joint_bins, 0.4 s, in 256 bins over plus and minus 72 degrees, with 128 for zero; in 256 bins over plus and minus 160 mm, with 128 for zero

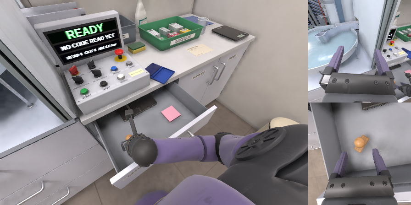R joints 19 33 -53 127 -4 -86 -113, 333 -87 709, 60 -1 -80, -10 -99 -6, 56. L joints 57 69 7 134 -110 70 24, 375 217 1154, 95 -31 -7, -31 -94 -16, 68. Torso joints 246. Camera 129 -43 1163, 52 -37 -77, -58 -81 0

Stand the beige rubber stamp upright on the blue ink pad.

130 126 128 115 128 139 128 209 128 128 128 128 128 128 128 255 128
